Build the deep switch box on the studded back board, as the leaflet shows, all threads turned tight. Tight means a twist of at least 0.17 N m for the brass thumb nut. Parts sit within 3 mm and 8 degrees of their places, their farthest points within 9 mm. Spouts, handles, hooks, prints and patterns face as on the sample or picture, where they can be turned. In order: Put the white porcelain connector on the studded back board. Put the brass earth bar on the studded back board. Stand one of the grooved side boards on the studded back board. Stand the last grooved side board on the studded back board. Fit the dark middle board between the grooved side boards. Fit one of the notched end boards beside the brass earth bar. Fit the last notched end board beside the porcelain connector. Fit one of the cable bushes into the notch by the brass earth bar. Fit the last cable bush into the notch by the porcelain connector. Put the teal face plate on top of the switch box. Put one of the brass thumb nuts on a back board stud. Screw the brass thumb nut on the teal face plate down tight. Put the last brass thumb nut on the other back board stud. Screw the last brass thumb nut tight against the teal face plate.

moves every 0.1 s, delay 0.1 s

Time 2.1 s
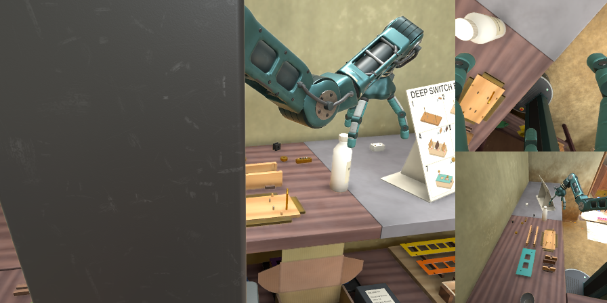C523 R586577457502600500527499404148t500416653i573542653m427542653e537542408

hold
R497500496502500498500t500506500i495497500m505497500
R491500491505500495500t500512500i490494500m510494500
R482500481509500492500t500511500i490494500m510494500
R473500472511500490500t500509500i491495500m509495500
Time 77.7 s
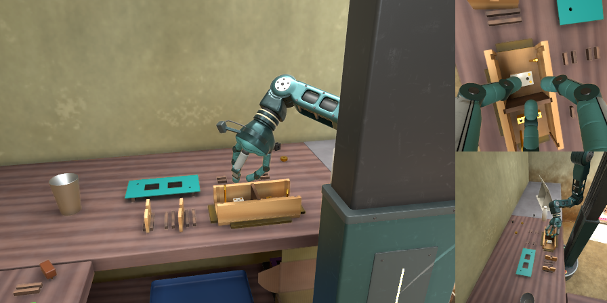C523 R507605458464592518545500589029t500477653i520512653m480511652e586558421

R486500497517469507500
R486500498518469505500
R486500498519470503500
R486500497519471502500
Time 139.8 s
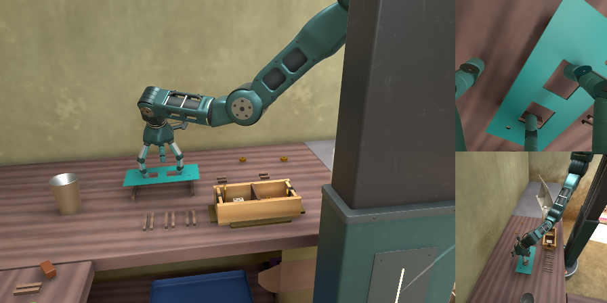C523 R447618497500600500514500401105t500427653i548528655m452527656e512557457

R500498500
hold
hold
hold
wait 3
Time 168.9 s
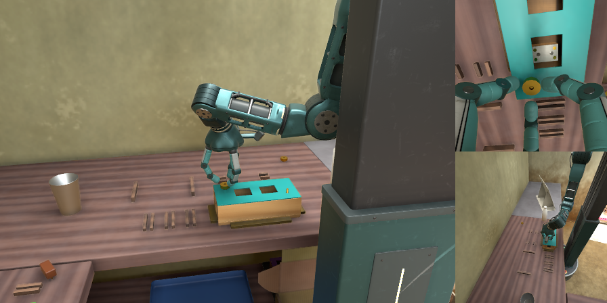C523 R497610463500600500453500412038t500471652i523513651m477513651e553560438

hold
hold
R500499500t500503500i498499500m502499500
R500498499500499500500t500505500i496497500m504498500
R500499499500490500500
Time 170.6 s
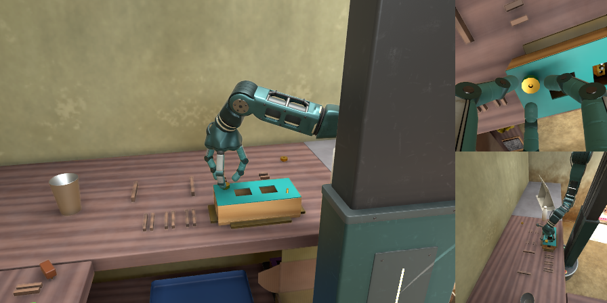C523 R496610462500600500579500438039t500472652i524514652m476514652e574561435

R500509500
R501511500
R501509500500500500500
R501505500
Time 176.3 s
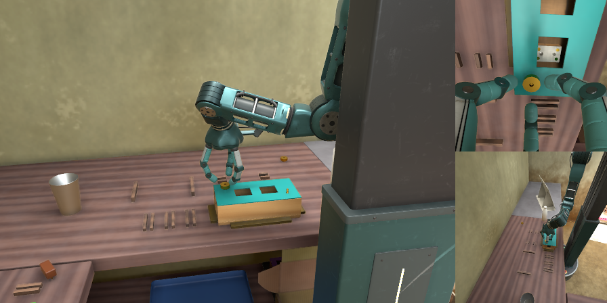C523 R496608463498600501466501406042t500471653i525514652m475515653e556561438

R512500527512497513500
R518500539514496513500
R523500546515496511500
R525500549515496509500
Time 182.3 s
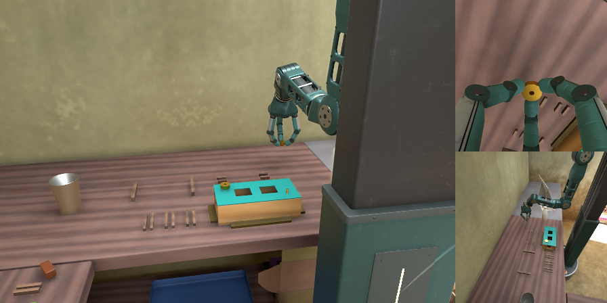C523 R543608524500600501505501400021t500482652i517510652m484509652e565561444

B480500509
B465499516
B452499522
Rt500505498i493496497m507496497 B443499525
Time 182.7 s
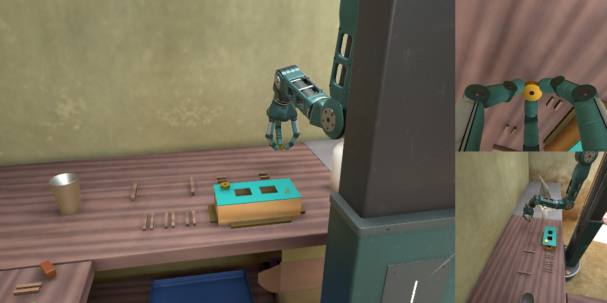C523 R541609515500600501508501400021t500482652i517510652m484509652e565561436

R500498495 B439499526
B439498527
Rm508496496 B442499526
B450499522
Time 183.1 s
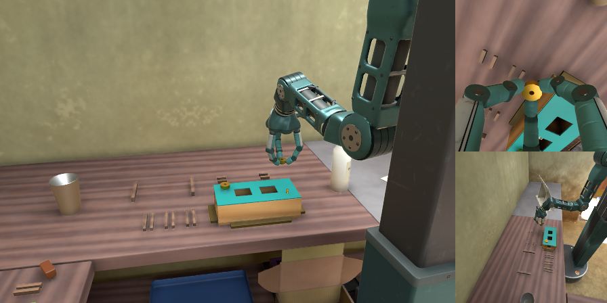C523 R538608485500600502516502401021t500481652i517510652m484509653e568561411

R500500502 B461499517
R500500502 B475499512
B489500504
hold
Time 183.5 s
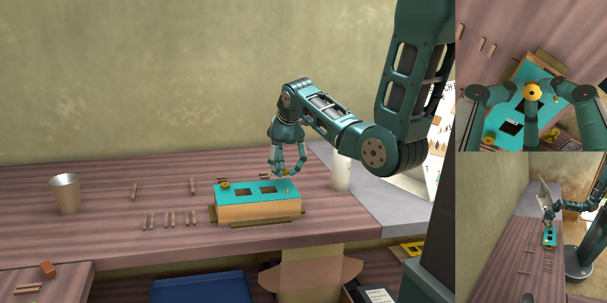C523 R537608468500600502520502402021t500481652i517510652m484509652e571561394

hold
hold
hold
hold
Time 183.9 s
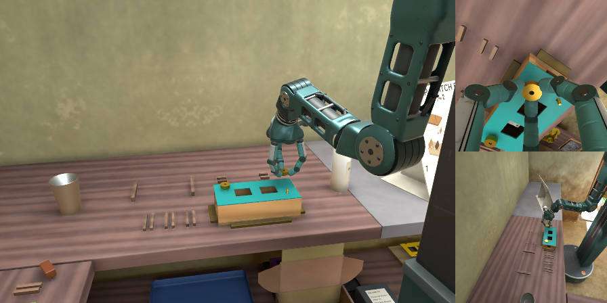C523 R537609470500600501520501402021t500481652i517510652m484509652e571561394

hold
hold
hold
R499500493501498500500
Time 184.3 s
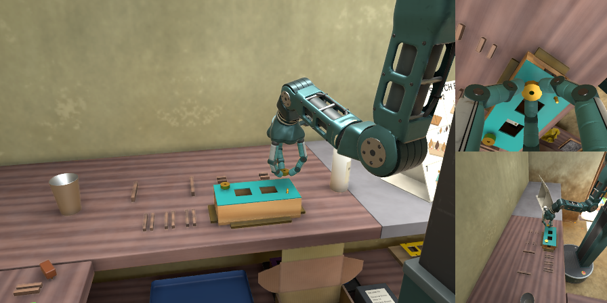C523 R537608469500600501520501402021t500481652i517510652m484509652e571561394

R497500482503496501500
R496500470503494501500
R495500465501493500500
R497504474499495499500
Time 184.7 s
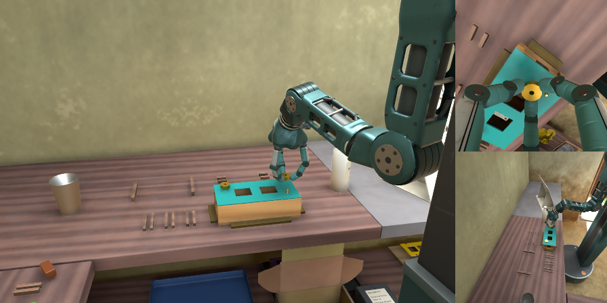C523 R537608461499600504526504404021t500481652i517510652m484509652e574561386

R498507488498497499500
R499506497
hold
R500501500499500500500
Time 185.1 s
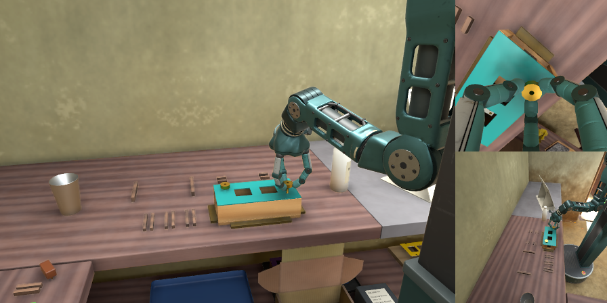C523 R537610455500600503530503405021t500481652i517510652m484509652e578561381

hold
hold
R500500499
R500501499501500501500
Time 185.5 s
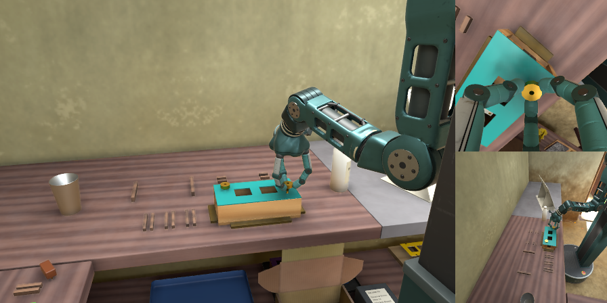C523 R537610455500600502530502405021t500481652i517510652m484509652e577561382

R500503499
R500505499
R500506499
R500506500500502500500
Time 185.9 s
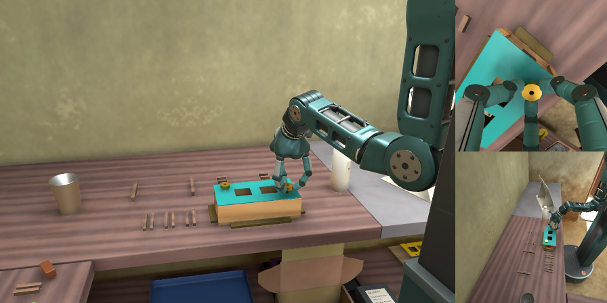C523 R537612455499600503530503405021t500481652i517510652m484509652e578561381

R500505500500511500500
R500502500500522500500
R500501500499535500500t500507497i492495496m508497497
R500502500499545500500t500508496i491494495m509496496
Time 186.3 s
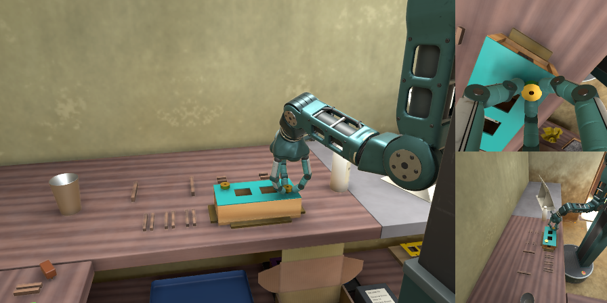C523 R537613455500600503509503400021t500481653i517510652m484509652e578561382

R500502500500549499500t500509496i490493495m510495495
R500501500500549499500i490493495m511495495
R501501500499549499500i490493495m511495495
R501501500499548500500i490493495m510495495
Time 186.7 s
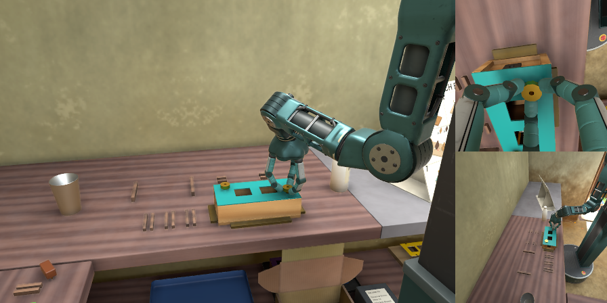C523 R537613455502600502443503418020t500482652i517510652m485509652e572561389

R501501500499540499500i490493495m511495495
R501501500499530499500t500507498i492495497m508496497
R501500499500517500500t500502499i497498499m503499499
Rt500499500i501500500m499500500
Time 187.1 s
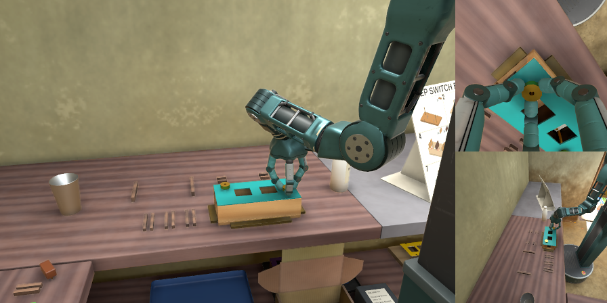C523 R537613455503600501409503458021t500482652i517510652m484509652e564560398

R500500499t500498500
R499500499499499500500t500498500i502501500m499501500
R498500499499495500500t500498500i502501500m498501500
R498500499500490500500t500494500i505503500m494503500
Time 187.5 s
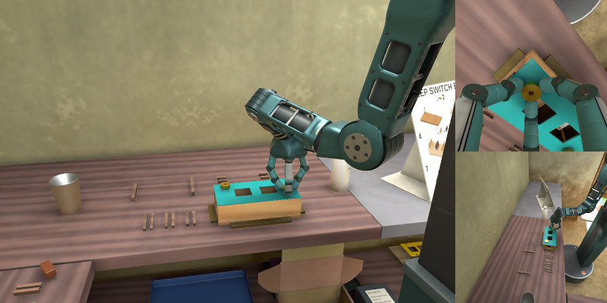C523 R537613455503600501409503459025t500479653i518511652m482510653e564560398

R497500499500487500500t500487499i510506500m489506499
R497500498500487500500t500482499i514508500m486508500
R498500498500488500500t500482500i516509500m484509500
R498500498500488500500t500485500i516509500m485509500
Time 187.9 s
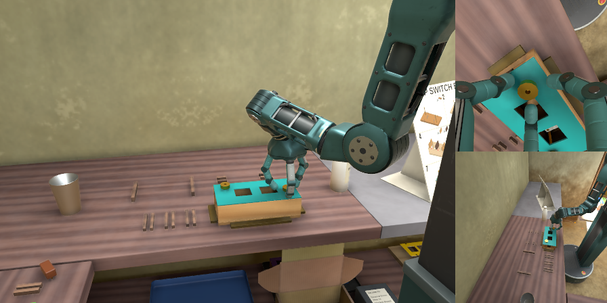C523 R536613454503600501417503444052t500464652i529517652m471517652e565560396

R498500499500487500500i510506500m489506500
R498500498500487500500t500495500
R499500497500488500500
R498500497501488500500
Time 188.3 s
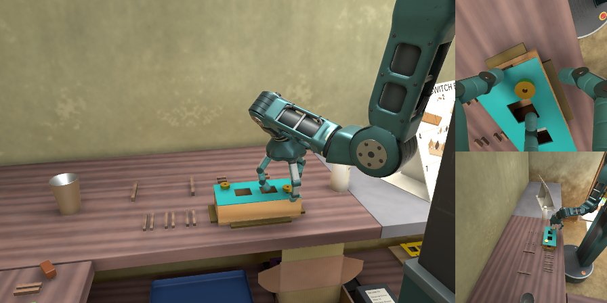C523 R536613453503600501429503430079t500452652i541524652m459524652e567561394

R498500497500488500500
R499500497500488500500
R499499498500488501500
R500500497500487501500
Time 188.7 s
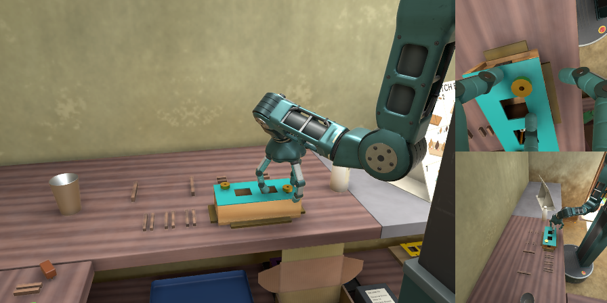C523 R535613452503600502443503418079t500452652i541524652m458524652e570561391

R500500497500487500500
R500500496500488500500
hold
R500500499500498500500
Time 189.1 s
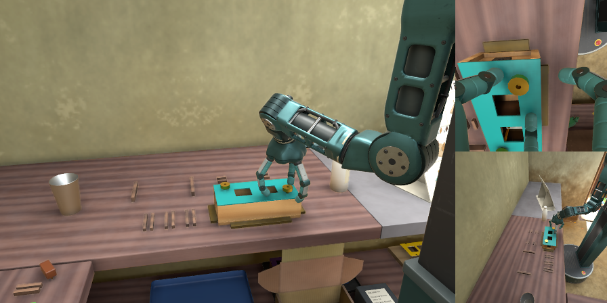C523 R535613451502600502458503409079t500452652i541524652m458524652e573561387

hold
hold
R498500496499500501500
R496500492498500502500
R500500488499500502500
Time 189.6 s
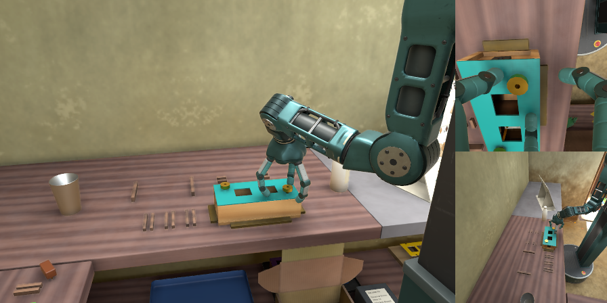C523 R535613450502600501459502409079t500452652i541524652m458524652e574561387

R505500487
R504501485
R499501484t500503500
R493500486
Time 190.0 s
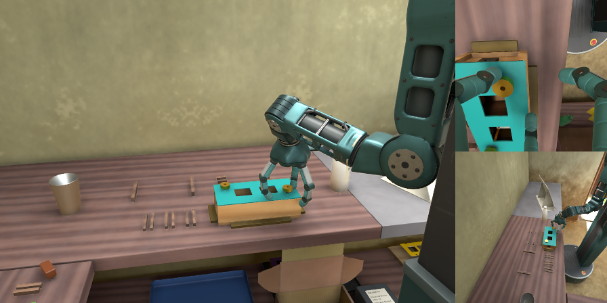C523 R537613445500600501459500409081t500449652i541524652m458524652e577561384

R488500490t500505500
R483500497
R481500503t500504500
R484500510
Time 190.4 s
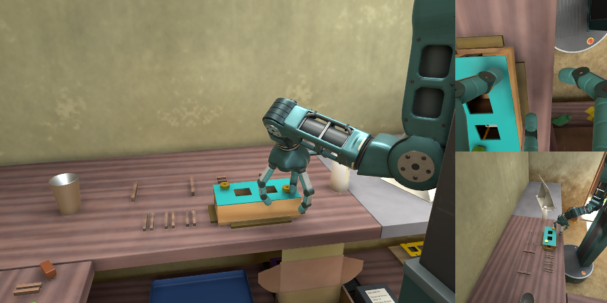C523 R534613440500600500458501409079t500453652i541524652m458524652e578561383

R489500514t500499500
R495500516t500496500
R501500517t500494501
R509500515t500493501
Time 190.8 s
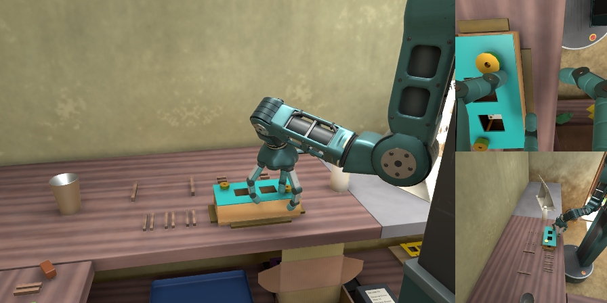C523 R528613443500600500459500409075t500458652i541524652m458524652e574561387

R514500512t500492501
R517500505t500491501
R519501498
R516500492t500497500
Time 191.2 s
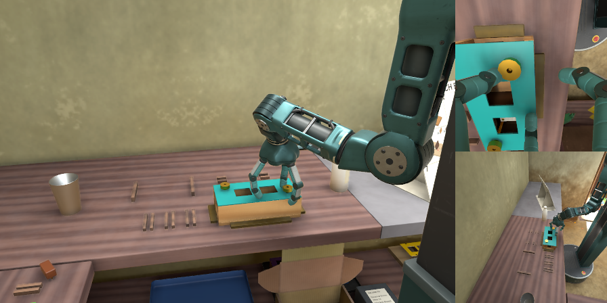C523 R531613449500600500459500409080t500450653i541524652m458524652e573561388

R512500488
R505500486t500502499
R498500485t500503499
R492500487t500504500
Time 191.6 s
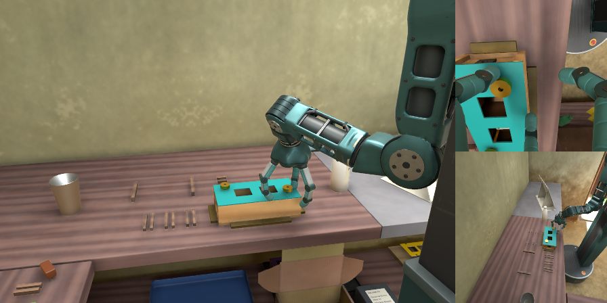C523 R537614445500600500459500409082t500447653i541524652m458524652e578561384

R488501490t500505500
R485500496t500506500
R482499503t500506500
R482500510
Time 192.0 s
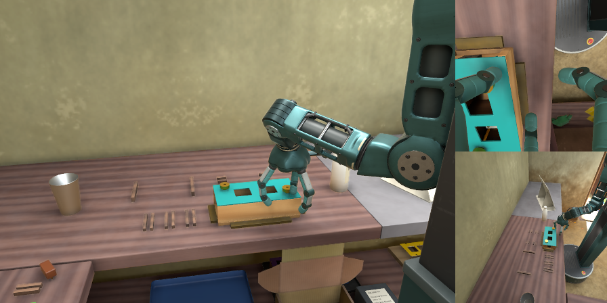C523 R535614440500600500458500409080t500451652i541524652m458524652e578561383

R486500515
R494500517t500497500
R502500517t500496500
R509500514t500494500
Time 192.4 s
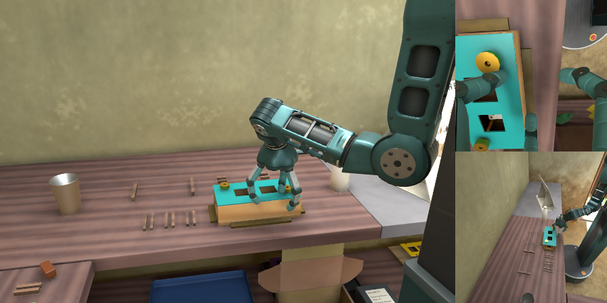C523 R528614443500600500459500409076t500457652i541524652m458524652e573561387

R514500511t500493501
R517500505t500492501
R519501498t500494501
R516500491
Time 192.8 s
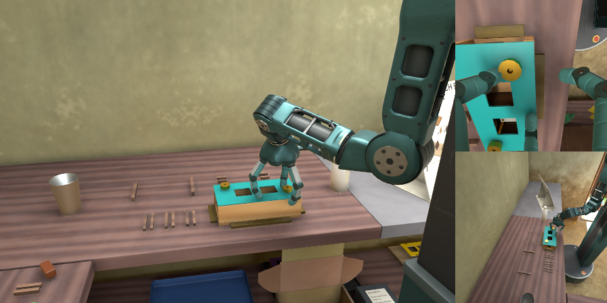C523 R531614449500600500459500409080t500451653i541524652m458524652e573561388

R511500487
R505500485t500501500
R499500485t500503499
R492500487
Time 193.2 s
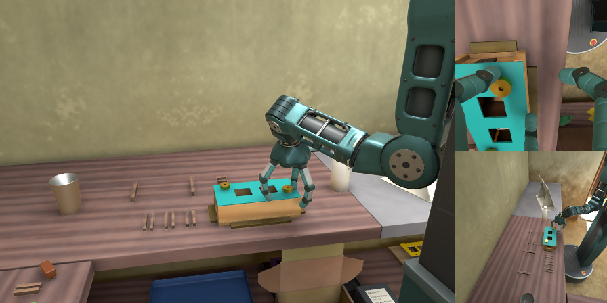C523 R537614445500600500459500409082t500447653i541524652m458524652e578561384

R488500490t500504499
R485500496t500505500
R482500503t500505500
R482500510t500503500
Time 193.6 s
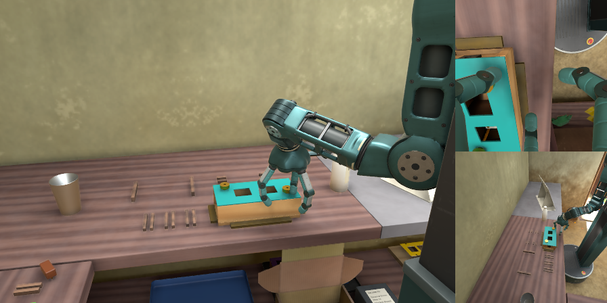C523 R535614440500600500458500409080t500451652i541524652m458524652e579561383

R486500515
R494500518t500497500
R502500518t500496501
R509500514t500494501
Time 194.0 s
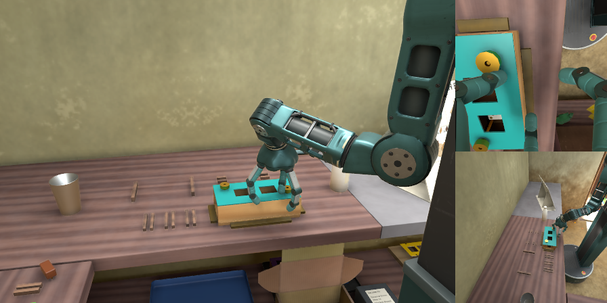C523 R528614443500600500459500409076t500457652i541524652m458524652e573561387

R514500510t500493501
R517500504t500493501
R519501499t500495500
R515500500
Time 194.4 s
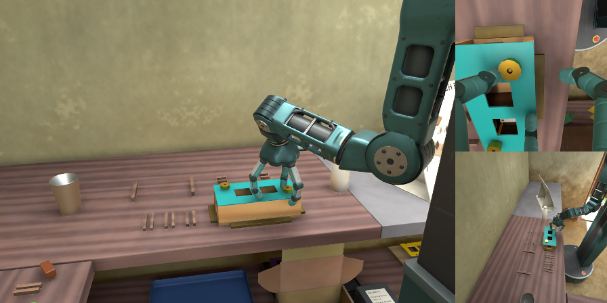C523 R531614449500600500459500409081t500450653i541524652m458524652e573561388

R510500502
R504500503t500502500
Rt500503500
hold
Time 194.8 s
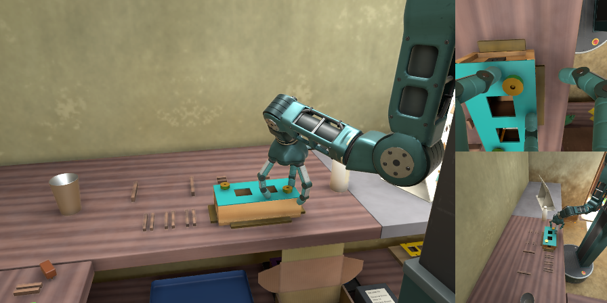C523 R536614450500600500459500409081t500449653i541524652m458524652e575561386

hold
R502499503500498500500t500503500i498499500m502499500
R503498506500494500500t500508500i493496500m507496500
R503499507500489500500t500512500i490494500m510494500
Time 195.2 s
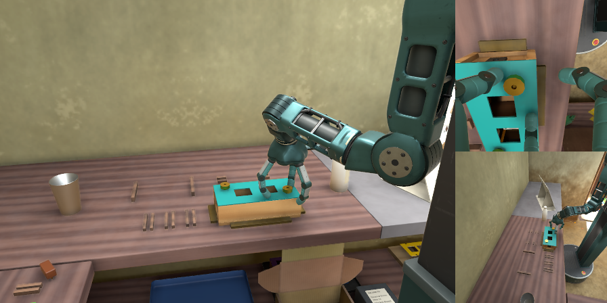C523 R536614450500600500460500409079t500452653i541524652m459524652e574561386

R503501506500485500500t500512500i490494500m510494500
R503501506500482500500t500512500i490494500m510494500
R503500505500481500500t500512500i490494500m510494500
R503500504500481500500t500504499i496498499m504498499
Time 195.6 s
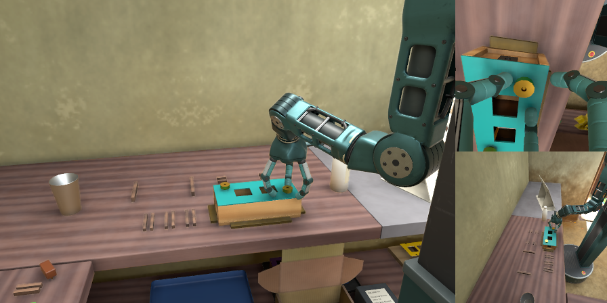C523 R537614453500600500479500402053t500466653i531518652m469518652e575561385

R503500504500482500500t500512495i485491494m515491494
R502500504500482500500t500502500i497498500m503498500
R501500503501481500500t500507499i492496498m508495498
R501500502501482500500t500514495i485491492m516491492
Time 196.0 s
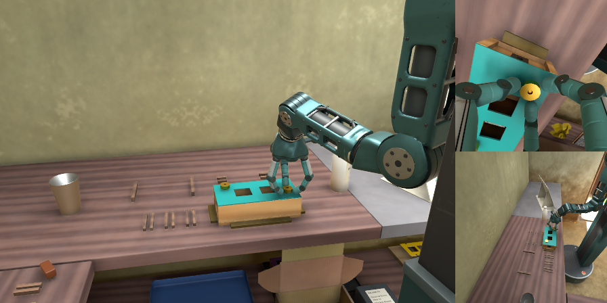C523 R537614455500600500506500400028t500477650i519511649m481511649e576561384

R501500501500483500500t500500501i500500501m500500501
R500499501500487500500t500494502i506503503m494504503
R500499501500492500500t500492503i507504504m492504504
R501501500500496501500
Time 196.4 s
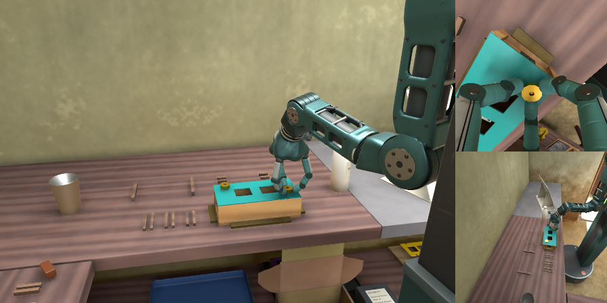C523 R537614456500600500530500405027t500478651i519511651m482511651e577561383

R501502500t500502501i499499501m501499501
Rt500506500i495497500m505497500
hold
Rt500506499i495497499m506497499
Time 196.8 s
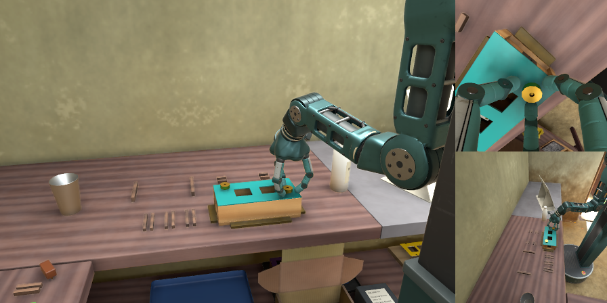C523 R538614456500600500534500406032t500476653i521512653m479512653e577561382

R499501500t500506500i495497500m505497500
Rt500505500i495497500m501499500
Rt500504498i494497497m506496497
Rt500514492i481489488m519489488
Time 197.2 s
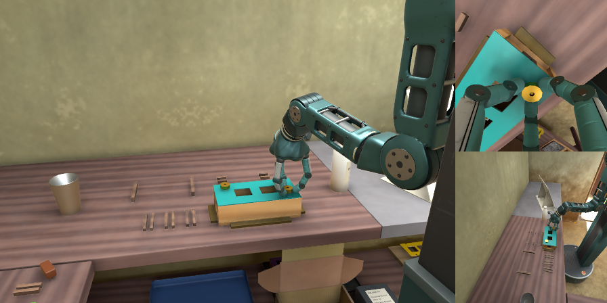C523 R538614456500600500533500406023t500481653i517510653m482510653e577561382

Rt500524485i471483478m531482478
Rt500523487i472484480m529483480
hold
Rt500521488m528484481
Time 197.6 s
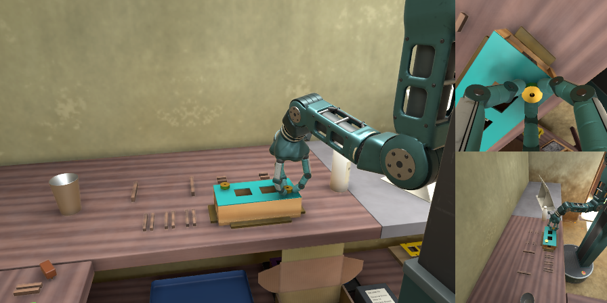C523 R538614456500600500533500406019t500483652i516509652m484509652e577561382

R500500500500502500500
R500500500500510500500
R500500500500519500500
R500500500500530500500
R500500499499539500500
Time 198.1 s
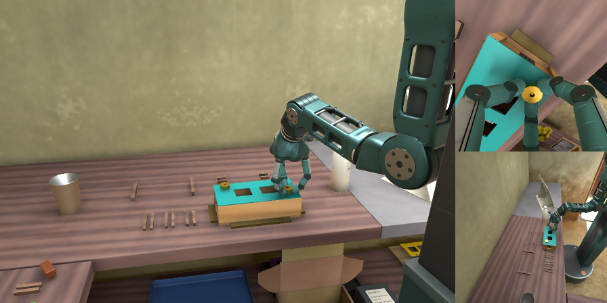C523 R538614456500600500520500402019t500483652i516509652m484509652e577561383

R500500500500542500500
R499500500500543499500t500522487i471484479m529483479
R499500500500544499500t500524486i470483478m531482478
R499500501500544500500t500525485i468482476m532482476
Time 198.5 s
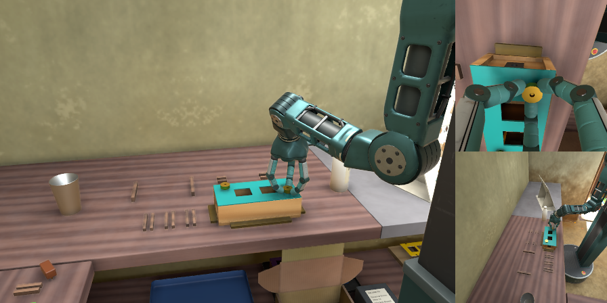C523 R538614456500600500463500407019t500483652i516509652m484509652e573561388

R499500501500543500500
R499500501500542500500
R499500501500535500500
R499500501500526500500
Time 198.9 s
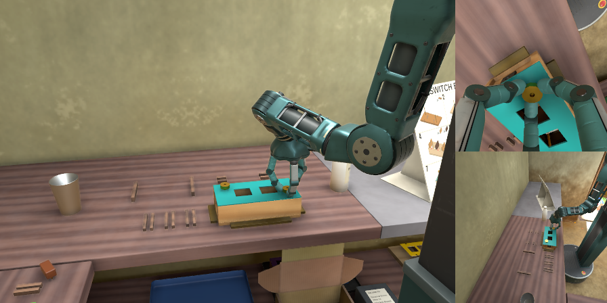C523 R538615455500600500415500447019t500483651i516509652m484509652e566560396

R499500501500515500500
hold
R499500501500501501500
hold
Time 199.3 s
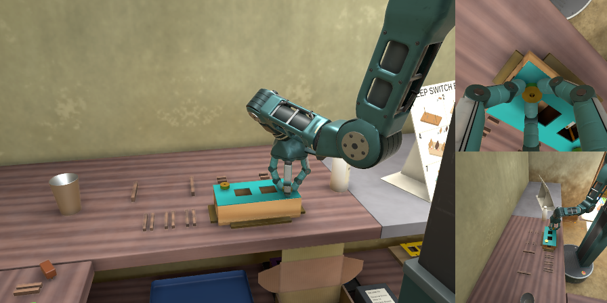C523 R538615455501600500405501470019t500483651i515509652m484509652e563560400

Rt500519490i475486484m525486484
R499499501t500507497i491495496m509495496
Rt500499500i501500500m499500500
Rt500499500
Rt500499500i501501500m499501500
Rt500498499i501501499m499501499
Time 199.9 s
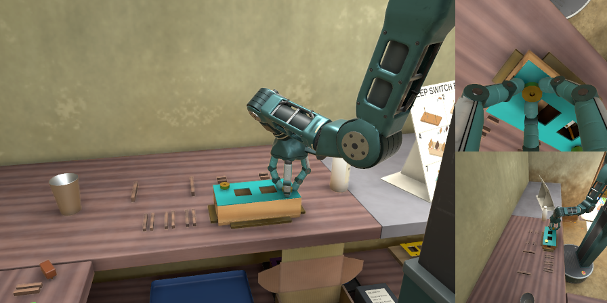C523 R538614456500600500405500470024t500481652i518510652m482510652e563560400

Rt500495500i504502500m496502500
Rt500494500i504503500
R500500500
R500500500500499500500
